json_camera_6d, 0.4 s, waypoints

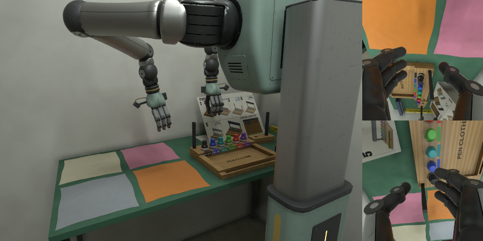R 159 -46 1168, 5 97 22, 40 18 -90, 40, tips 0 -30 145, 23 28 146, 0 28 147, -23 28 147. L -90 16 1014, 19 93 33, -41 -22 88, 54, tips 0 37 145, 23 -35 147, 0 -35 146, -23 -35 146. Base. Camera 490, -3 -96 -26
{"right": {"position": [0.159, -0.046, 1.168], "rotation": [0.914, -0.134, 0.383, 0.402, 0.178, -0.898], "gripper": 0.040, "thumb": [0.000, -0.030, 0.145], "index": [0.023, 0.028, 0.146], "middle": [0.000, 0.028, 0.147], "ring": [-0.023, 0.028, 0.147]}, "left": {"position": [-0.090, 0.016, 1.014], "rotation": [-0.890, 0.304, -0.339, -0.413, -0.225, 0.882], "gripper": 0.054, "thumb": [0.000, 0.037, 0.145], "index": [0.023, -0.035, 0.147], "middle": [0.000, -0.035, 0.146], "ring": [-0.023, -0.035, 0.146]}, "base": [0.000, 0.000, 0.000]}

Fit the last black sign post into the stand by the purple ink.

{"right": {"position": [0.300, -0.065, 1.222], "rotation": [0.925, -0.129, 0.358, 0.377, 0.186, -0.907], "gripper": 0.040, "thumb": [0.000, -0.030, 0.145], "index": [0.023, 0.028, 0.146], "middle": [0.000, 0.029, 0.146], "ring": [-0.023, 0.028, 0.147]}, "left": {"position": [-0.090, 0.016, 1.014], "rotation": [-0.890, 0.303, -0.340, -0.413, -0.225, 0.882], "gripper": 0.054, "thumb": [0.000, 0.037, 0.145], "index": [0.023, -0.035, 0.146], "middle": [0.000, -0.035, 0.146], "ring": [-0.023, -0.035, 0.146]}, "base": [0.000, 0.000, 0.000]}
